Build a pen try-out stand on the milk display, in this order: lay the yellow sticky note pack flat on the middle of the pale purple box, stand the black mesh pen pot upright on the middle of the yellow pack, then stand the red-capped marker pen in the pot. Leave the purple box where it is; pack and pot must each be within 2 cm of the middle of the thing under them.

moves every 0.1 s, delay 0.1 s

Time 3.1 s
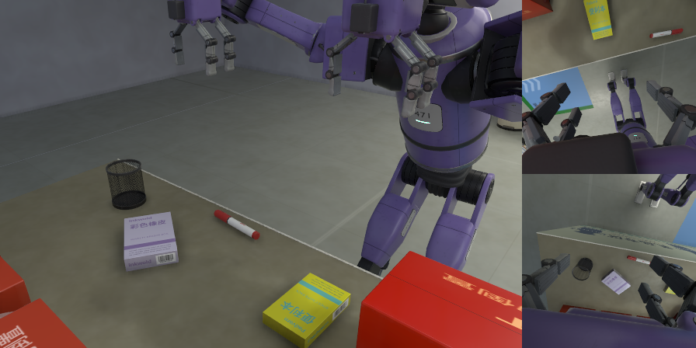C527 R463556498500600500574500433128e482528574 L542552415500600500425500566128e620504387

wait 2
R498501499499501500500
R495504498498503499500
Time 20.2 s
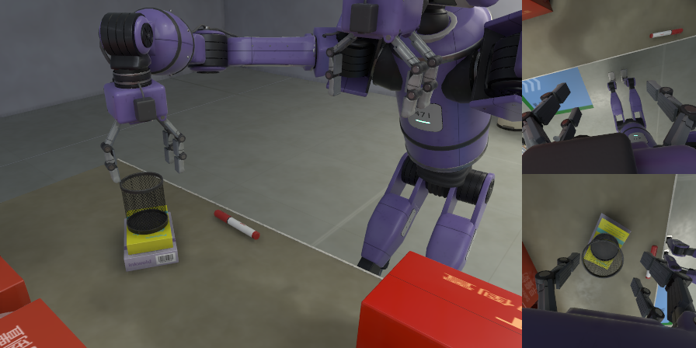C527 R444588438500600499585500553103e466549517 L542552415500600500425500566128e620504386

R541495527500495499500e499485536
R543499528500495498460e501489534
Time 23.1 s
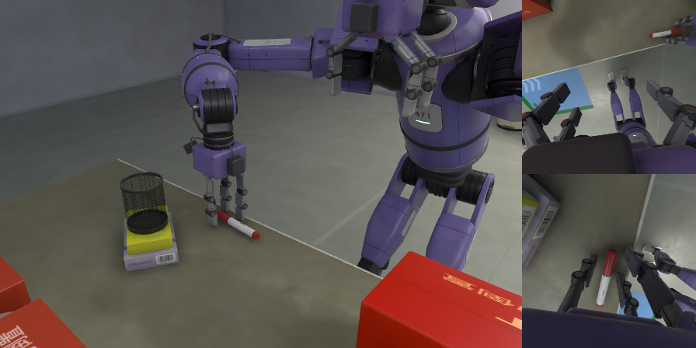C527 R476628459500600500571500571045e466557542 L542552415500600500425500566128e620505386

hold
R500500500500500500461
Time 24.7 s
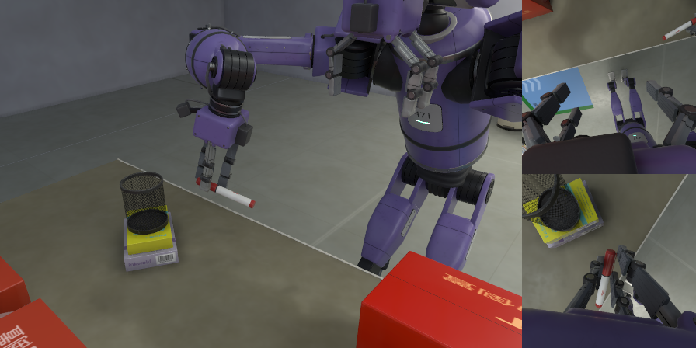C527 R469604454471595509529500596019e465550530 L542552415500600500425500566128e620505387

R489482492502485510500
R488482491501485510500
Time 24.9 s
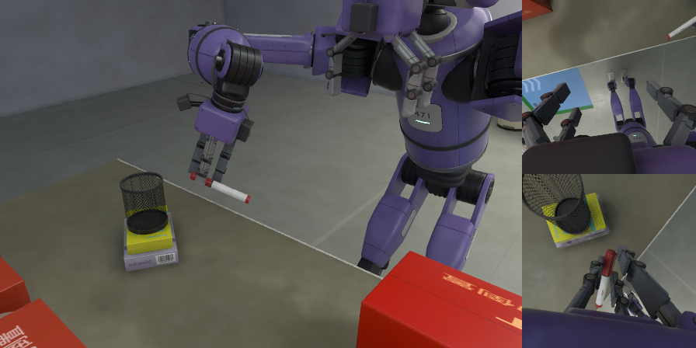C527 R466600452462592507518500598019e465548529 L542552415500600500425500567128e620505387

R488483491501485510500
R488482491501485510500
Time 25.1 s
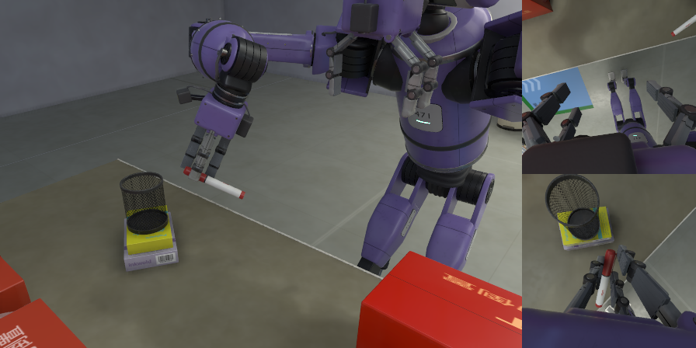C527 R464596450455589503506500600019e465546529 L542552415500600500425500566128e620505387

R488482491500485510500
R489482491499484510500
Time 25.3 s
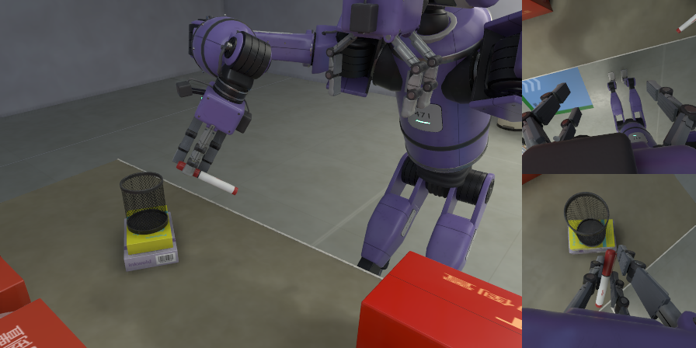C527 R462593449449586499497500600019e465546529 L542552415500600500425500567128e620505387

R489483491498484510500
R489483491498485510500
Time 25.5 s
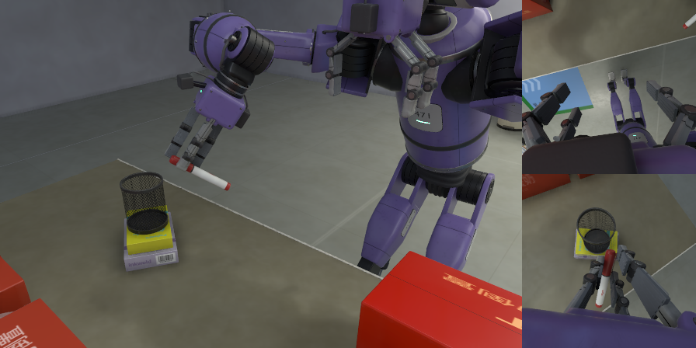C527 R459589447443582491484500599019e465544531 L542552415500600500425500566128e620505386

R488482491497485509500
R489482491497484509500
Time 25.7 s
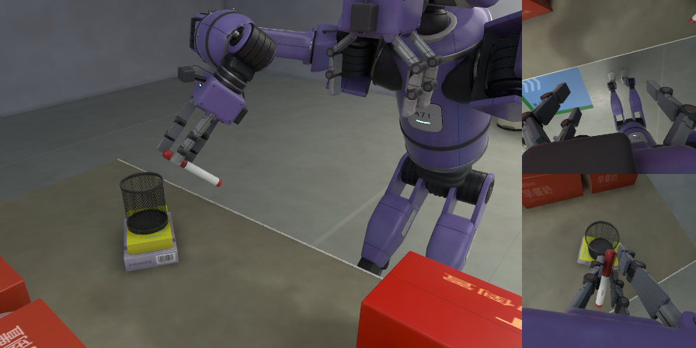C527 R457585445439577483473500596019e466543533 L542552415500600500425500567128e620505386

R489482491496484509500
R489482491495485509500
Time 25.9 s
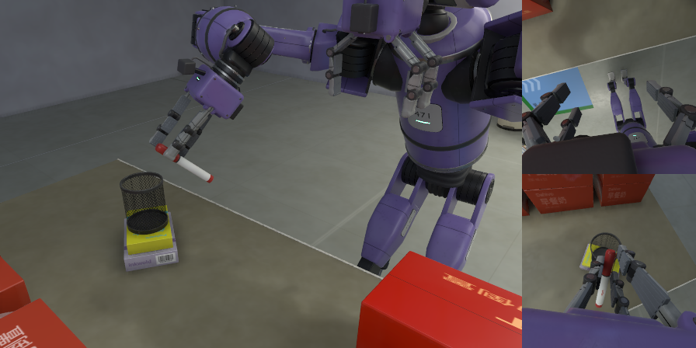C527 R454580442436571471459500591019e467541540 L542552415500600500425500566128e620505386

R489482491495485509500
R489483490494485509500
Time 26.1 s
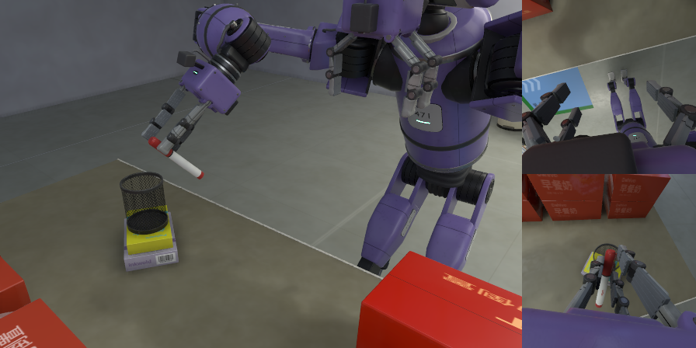C527 R452577440435567464451500587019e467540542 L542552415500600500425500566128e620505386

R489483490494484508500
R489482491494484508500
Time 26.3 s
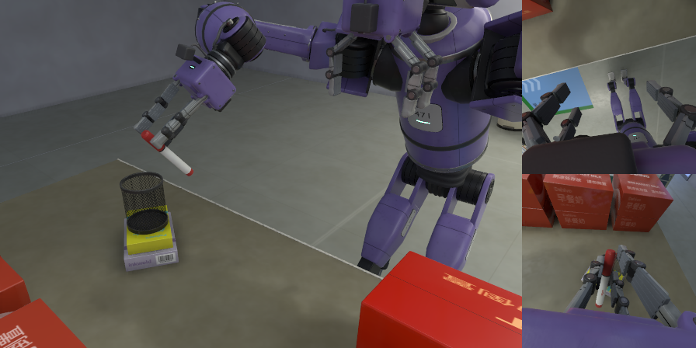C527 R449573438436561454441500581019e468539547 L542552415500600500425500567128e620505386

R489482491493484507500
R489483491492484507500
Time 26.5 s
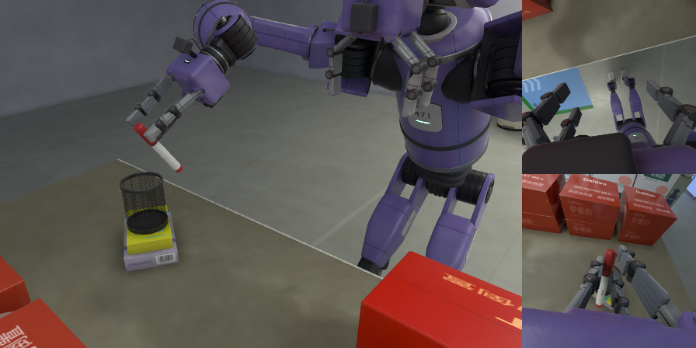C527 R446568435440553441430499571019e471537556 L542552415500600500425500566128e620505386

R489484490492485506500
R488487490492486505500
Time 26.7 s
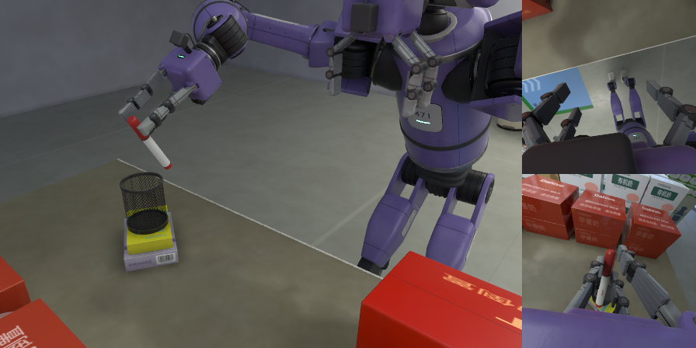C527 R444565434443548433424499564019e472536558 L542552415500600500425500566128e620505386

R490493492493488504500
R494501496495491503500
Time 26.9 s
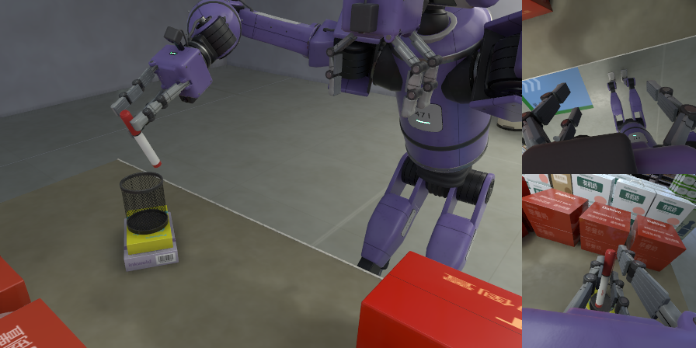C527 R442562431450541423416500555019e474535563 L542552415500600500425500566128e620505386

R498505499497494502500
R499504500
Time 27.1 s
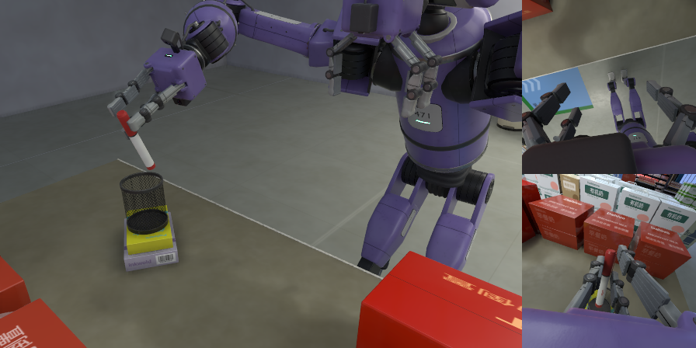C527 R441564431453538420414500550019e475535564 L542552415500600500425500566128e620505386

hold
hold
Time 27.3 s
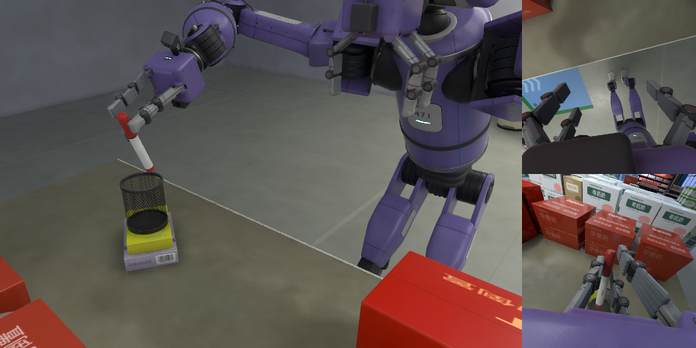C527 R441564431454538420413500550019e475535565 L542552415500600500425500566128e620505386

hold
R501508499
R501517499
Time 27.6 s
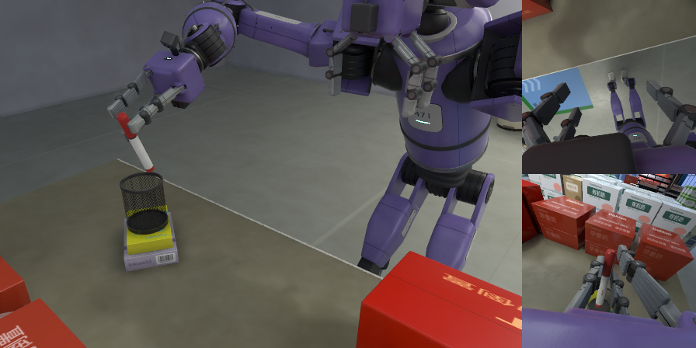C527 R441564431453538420413500550019e474535564 L542552415500600500425500566128e620505386

R500525499
R500528499
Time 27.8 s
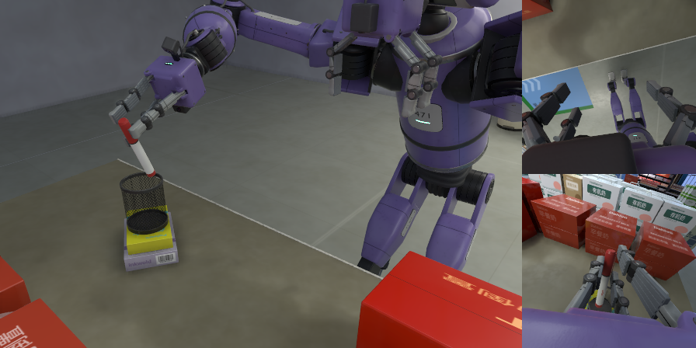C527 R441569431454538420413500550019e474537564 L542552415500600500425500566128e620505386

R500530500
R500530501
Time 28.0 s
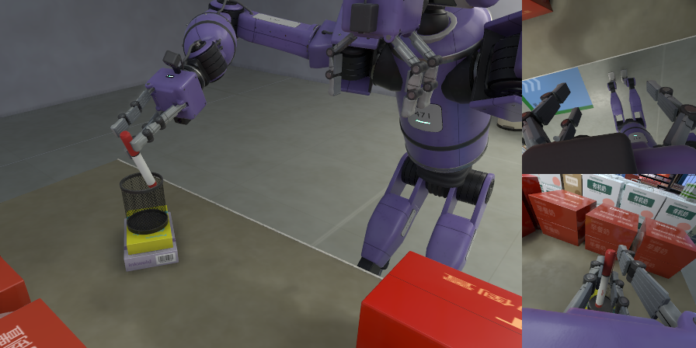C527 R441575430454538420413500550019e473539563 L542552415500600500425500567128e620505386

R500527500e497507496
R500523500
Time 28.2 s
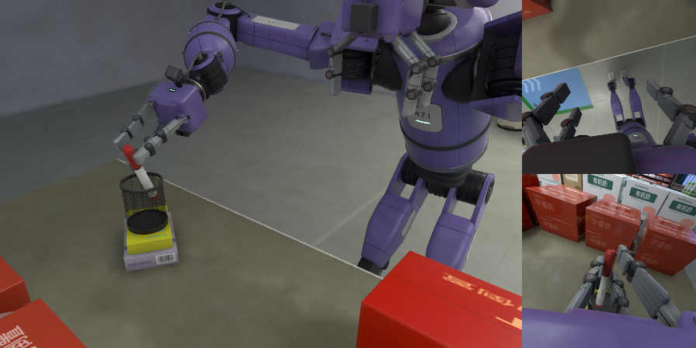C527 R441582431454538420413500550019e472541562 L542552415500600500425500566128e620505386

R500516500
R500512501
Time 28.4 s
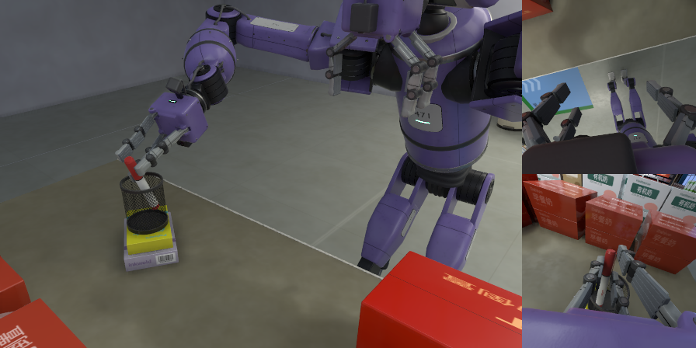C527 R441587431454538420413500550019e472542562 L542552415500600500425500566128e620505386

R500505500
hold
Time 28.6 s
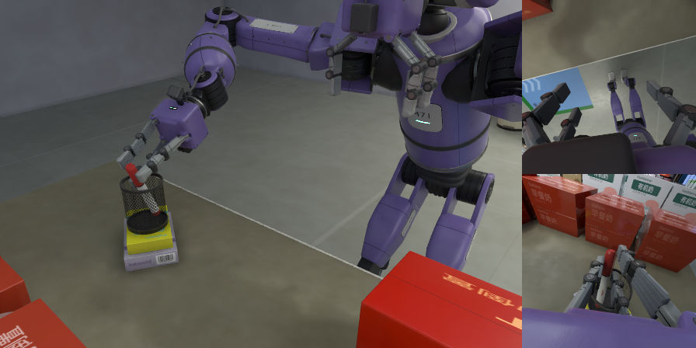C527 R441589431454538420413500550019e472543561 L542552415500600500425500566128e620505386

R500500500
hold
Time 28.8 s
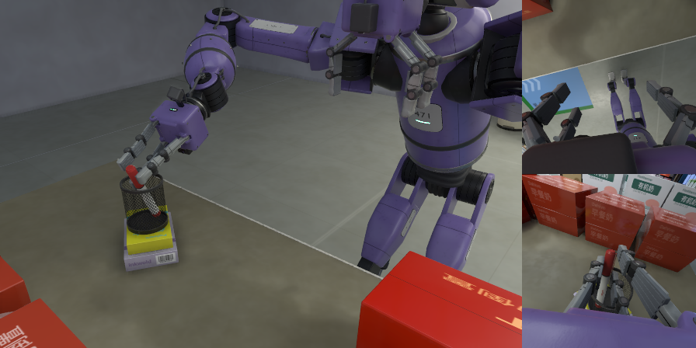C527 R441589431454538420413500550019e472543561 L542552415500600500425500566128e620505386

R500500500499500500510
hold
R500500500500500500500
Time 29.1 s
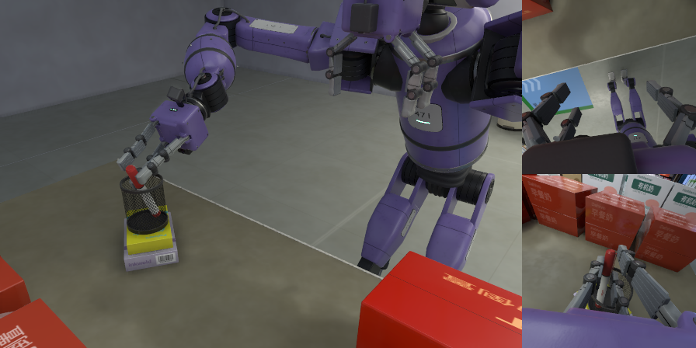C527 R441589431454537420413500550019e472543561 L542552415500600500425500566128e620505386

hold
hold
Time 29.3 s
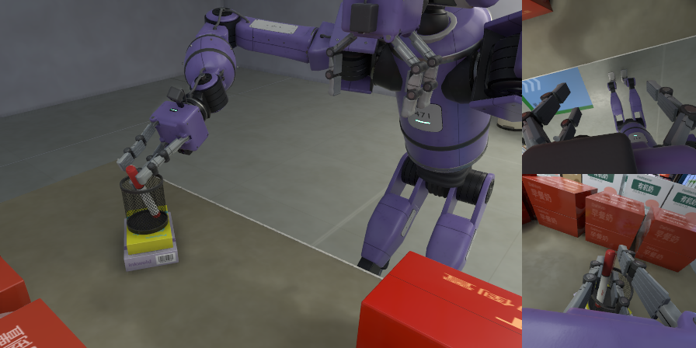C527 R441589431454537420413500550029e472543561 L542552415500600500425500566128e620505386

hold
R501499501
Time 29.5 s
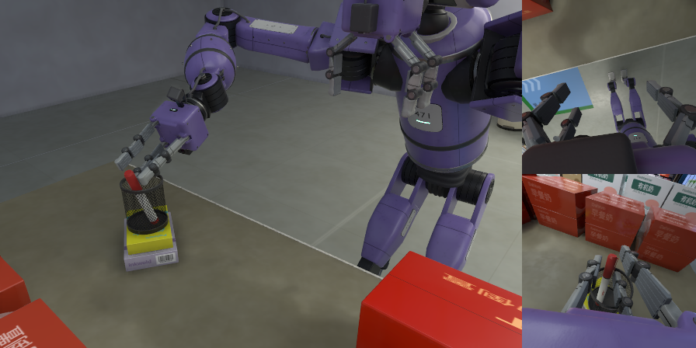C527 R441589431454537420413500550029e472543561 L542552415500600500425500566128e620505386

R502497504
R504493507
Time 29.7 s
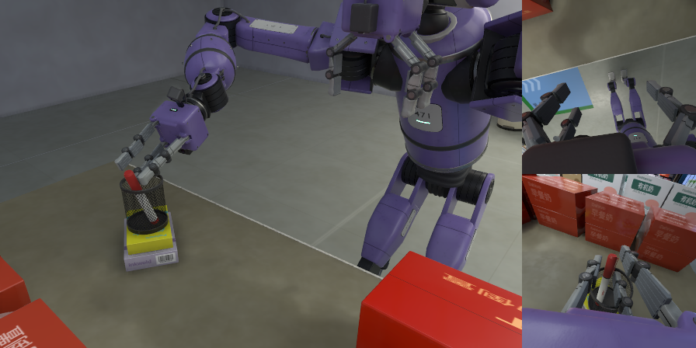C527 R441589431454537420413500550029e472542562 L542552415500600500425500567128e620505386

R507488511
R509484514500500500540
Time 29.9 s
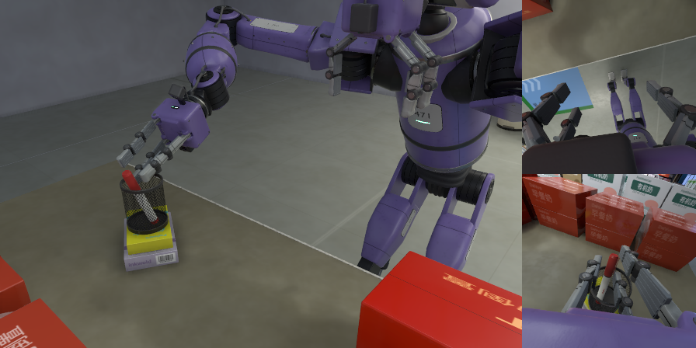C527 R442587432453537420414500550029e473542563 L542552415500600500425500567128e620505386

R509478517500500500540
R510474518500500500540
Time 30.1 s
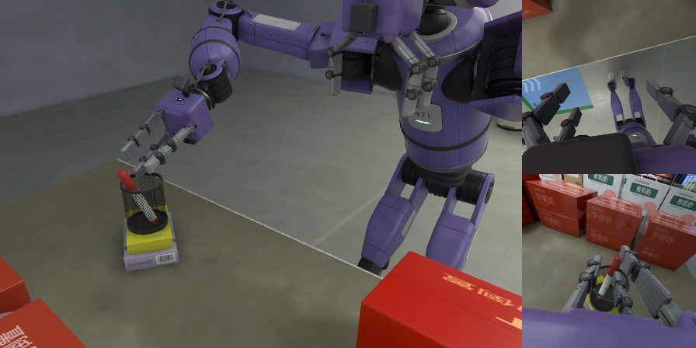C527 R445583436453537420414500550029e476536568 L542552415500600500425500567128e620505386

R511473517500500500540
R510474515500500500540
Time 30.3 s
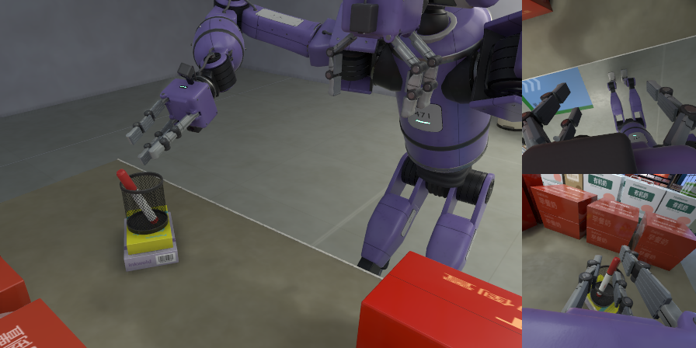C527 R447577441453537420414500550032e480531573 L542552415500600500425500566128e620505386

R507478513500500500540
R505484510500499500540
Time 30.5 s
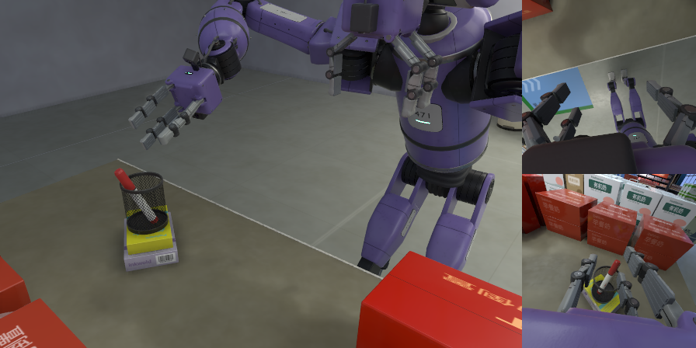C527 R449572443453537420414500551055e482529574 L542552415500600500425500566128e620505386

R503491505500499500540
R500497501500500500540
